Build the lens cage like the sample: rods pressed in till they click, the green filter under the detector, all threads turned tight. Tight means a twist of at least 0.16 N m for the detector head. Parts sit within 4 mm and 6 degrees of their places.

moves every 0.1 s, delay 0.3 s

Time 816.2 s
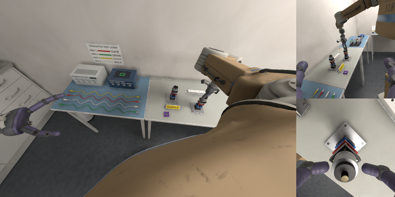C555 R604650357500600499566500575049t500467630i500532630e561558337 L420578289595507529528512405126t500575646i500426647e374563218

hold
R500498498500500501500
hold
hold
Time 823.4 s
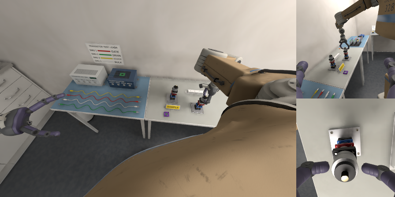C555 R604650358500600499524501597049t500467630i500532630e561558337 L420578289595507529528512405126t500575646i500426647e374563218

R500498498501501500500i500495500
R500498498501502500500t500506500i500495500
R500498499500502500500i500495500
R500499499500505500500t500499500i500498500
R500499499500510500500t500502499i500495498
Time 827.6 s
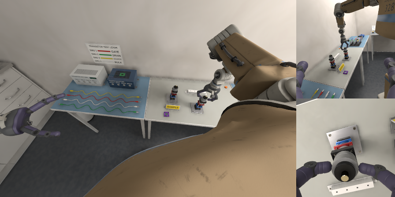C555 R604651357500600500406500533042t500470630i500528631e568543340 L420578289595507529528512405126t500575646i500426647e374563218

R500499498500448501500
R500498498500448501500
R500498498500449500500
R500499498500450500500
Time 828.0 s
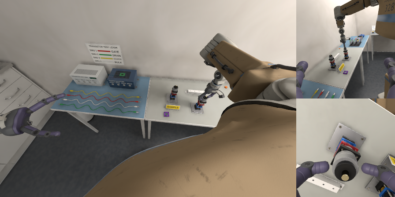C555 R604651357500600500410500457049t500467630i500532631e564549339 L420578289595507529528512405126t500575646i500426647e374563218

R500499499500449500500
R501498499501447500500
R500498499501448501500e500504499
R500499499500449501500e501498500
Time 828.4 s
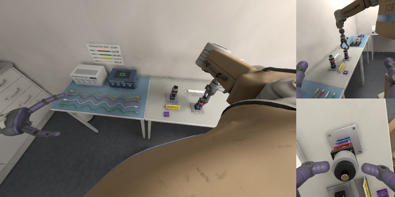C555 R604651357500600499467499406048t500467630i500532631e562555338 L420578289595507529528512405126t500575646i500426647e374563218

R501499499500449500500e501499500
R500498499500449500500e499500500
R500498499500449500500e499500500
R499498499500448500500e500498501
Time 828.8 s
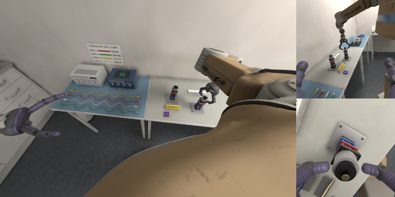C555 R604651357500600500545500411048t500467630i500532631e562558337 L420578289595507529528512405126t500575646i500426647e374563218

R499498499500447500500e500499501
R500498498500448501500e501500500
R500499498500448501500e501499500
R500499499501447500500e500498501
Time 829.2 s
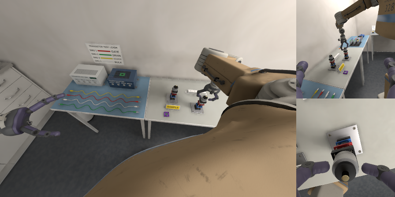C555 R604651358500600499595500469048t500467630i500532631e561558337 L420578289595507529528512405126t500575646i500426647e374563218

R500498499501449500500
R499498498500449500500e500502500
R499498498500448500500e500498501
R500498499500448500500e500500500
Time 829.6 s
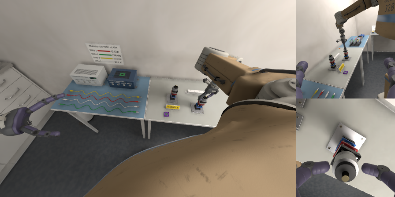C555 R604651358500600500589500546048t500467630i500532631e561557337 L420578289595507529528512405126t500575646i500426647e374563218

R500499499500452500500
R500499498500469500500
hold
R500498499500499500500
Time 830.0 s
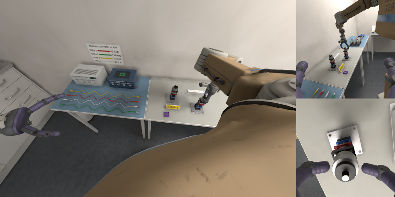C555 R604650358500600500531500595048t500467630i500532631e561558337 L420578289595507529528512405126t500575646i500426647e374563218

R500498499500500500500
Rt500504500i500495500
R500498498500501500500
Ri500495500
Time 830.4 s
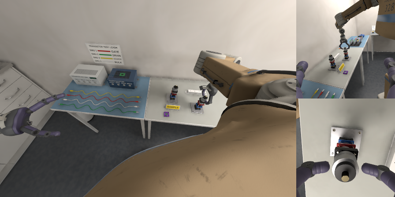C555 R604651358500600500504500600048t500467630i500532631e561560336 L420578289595507529528512405126t500575646i500426647e374563218

R500498498500502500500t500506500i500495500
R500499499500503500500i500495500
R500499499500505500500i500495500
R500498499501509500500t500500499i500497499
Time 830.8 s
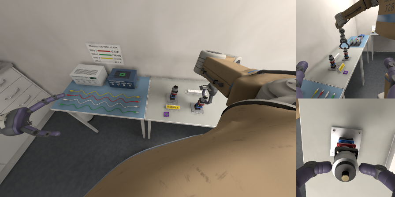C555 R604651357500600500504500600040t500471630i500528631e561560336 L420578289595507529528512405126t500575646i500426647e374563218

R500499499501525500500t500504497i500491496
R500499499500541500500t500508495i500486493
R500498499500548500500t500509496e505486505
R500498499500550500500t500510496i500486494
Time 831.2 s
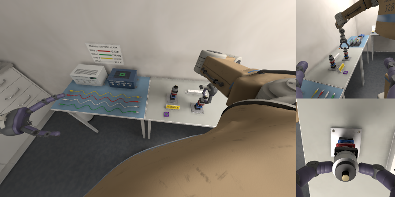C555 R604650358500600500513500599036t500474631i500525631e561559337 L420578289595507529528512405126t500575646i500426647e374563218

R500498498500549500500t500510497
R500498498500550500500
R500498498500550500500
R500498498500549500500e507485503
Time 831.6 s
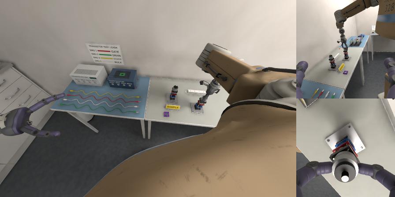C555 R604651358500600500572500569033t500474629i500524630e562554338 L420578289595507529528512405126t500575646i500426647e374563218

R500498498500550499500
R500498498500549499500
R500498498500549500500
R500498498500549500500
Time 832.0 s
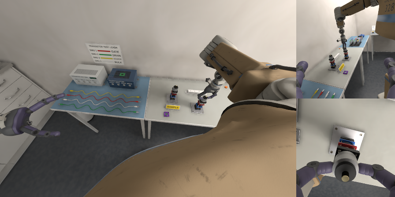C555 R604651357499600500600501500033t500475630i500524630e565549339 L420578289595507529528512405126t500575646i500426647e374563218

R500498498500549500500
R500498498500549500500e502497500
R499498498500550499500
R499498498500548499500e499499501
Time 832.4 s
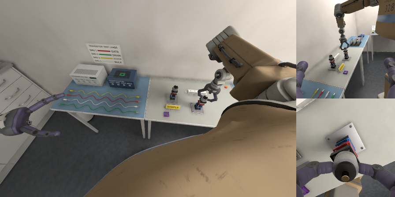C555 R604650357500600500573500432033t500475630i500524630e568543340 L420578289595507529528512405126t500575646i500426647e374563218

R499498498500536500500
R499498499500521500500e498502500
R499498499500516500500e496503500
R499498498500515500500
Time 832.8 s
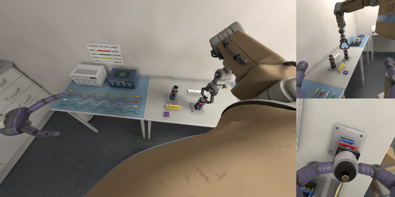C555 R604651357500600500507500400033t500475630i500524630e569541340 L419578289595507529528512405126t500575646i500426647e374563218

R499498498500516500500
R500498499500515500500e499502500
R500498498500515500500
R499498498500515500500
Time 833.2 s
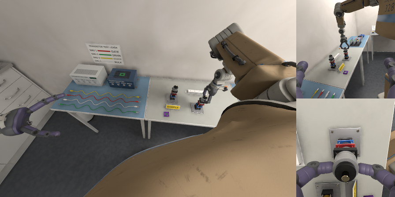C555 R604651357500600500479500402033t500475630i500524630e569541340 L419578289595507529528512405126t500575646i500426647e374563218

R499498498500515500500e499500500
R499498498500515500500
R499498499500512500500e498502500
R499498498500497500500e499500500
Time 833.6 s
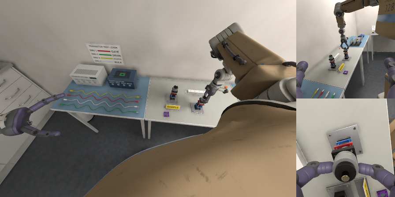C555 R604651357500600500457500410033t500475630i500524630e569541340 L419578289595507529528512405126t500575646i500426647e374563218

hold
hold
hold
hold
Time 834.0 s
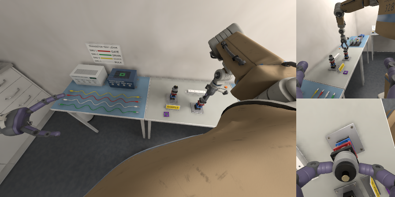C555 R604651357500600500447500415033t500475630i500524630e569542340 L419578289595507529528512405126t500575646i500426647e374563218

R500498499500513500500e497505500
R499498499500523500500
R499498498500517500500
hold
hold
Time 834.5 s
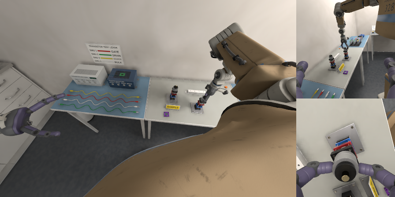C555 R604651357500600500443500418033t500475630i500524630e569542340 L419578289595507529528512405126t500575646i500426647e374563218

R499497498t500507497i500489496
R499496498t500502499i500496499
R500494498t500499500i500501500
R501491498501501499500t500497500i500503500
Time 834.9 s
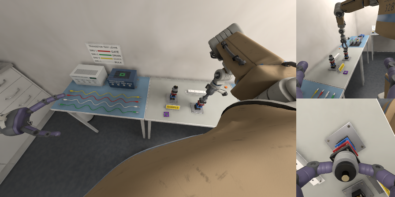C555 R604651357500600500432500427033t500475630i500524630e569542340 L419578289595507529528512405126t500575646i500426647e373563218

R506483498504501498500t500495500i500505499
R512478498508500496500t500490506i500513510
R519480497512500494500t500488511
R523484497515500493500i500510509
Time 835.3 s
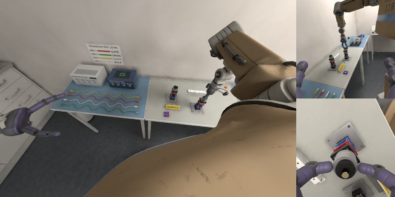C555 R604649357501600501431501427038t500472630i500527631e568540340 L419578289595507529528512405126t500575646i500426647e374563218

R525488497516500493500
R524490497516500493500t500497502
R520493497513500494500t500499500
R515495497509500496500t500500499
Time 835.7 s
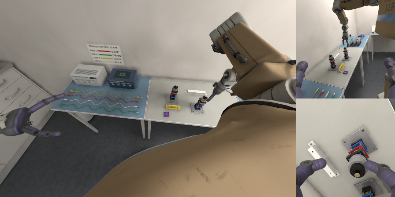C555 R613641357510597520432521430064t500459641i500540641e567535340 L420578289595507529528512405126t500575646i500426647e374563218

R507497498505500498500t500501499
R502498499
hold
hold
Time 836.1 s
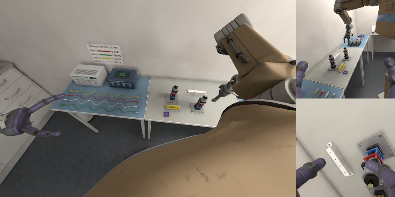C555 R621638357516592536434538435066t500459641i500541642e571536340 L419578289595507529528512405126t500575646i500426647e374563218

R505496496
R511492494
R518487491
R524484488
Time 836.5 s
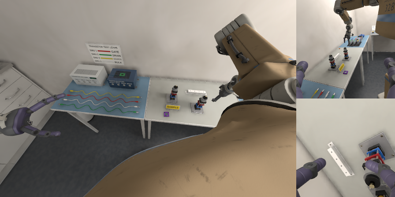C555 R622638357517591537435538435066t500459641i500541642e572536340 L420578289595507529528512405126t500575646i500426647e374563218

R526482488
R525483488
R520487490
R512491494
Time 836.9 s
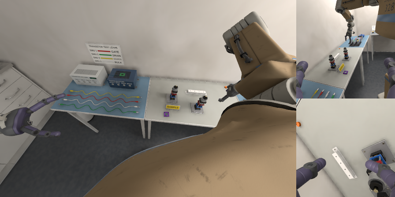C555 R630633354517591537435538435066t500459641i500541642e578534338 L419578289595507529528512405126t500575646i500426647e374563218

R505494496
hold
hold
R500499499
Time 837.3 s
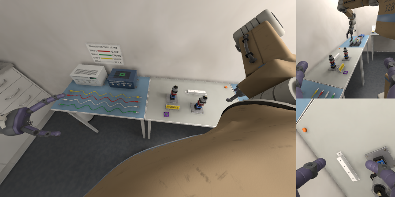C555 R638628351517591537435538435066t500459641i500541642e584532336 L419578289595507529528512405126t500575646i500426647e373563218

hold
hold
hold
hold
hold
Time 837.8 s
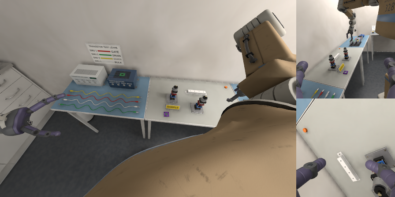C555 R638628351517591537435538435066t500459641i500541642e585532336 L419578289595507529528512405126t500575646i500426647e373563218

hold
hold
hold
hold
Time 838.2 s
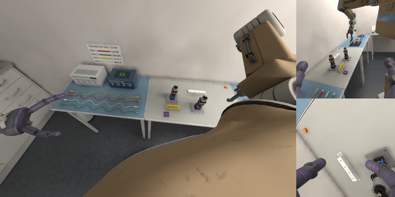C555 R638629351517591537435538435066t500459641i500541642e585532336 L419578289595507529528512405126t500575646i500426647e373563218

hold
hold
hold
hold
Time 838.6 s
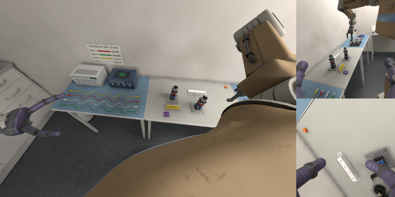C555 R638629351517591537435538435066t500459641i500541642e585532336 L419578289595507529528512405126t500575646i500426647e373563218

done
